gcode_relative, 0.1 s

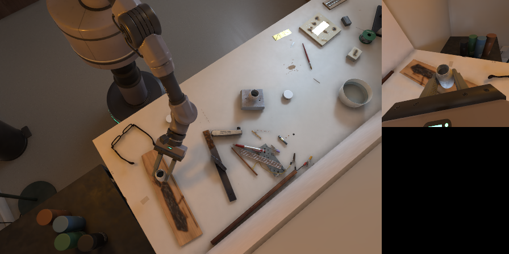R 356 -599 879, -23 -79 -57, -96 28 1, 41. Camera 493 -740 1873, -5 33 -94, 99 15 0

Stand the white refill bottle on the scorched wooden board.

G91 G1 X-1.8 Y-2.0 Z-5.5 A0.0 B0.0 C0.0 S34.8
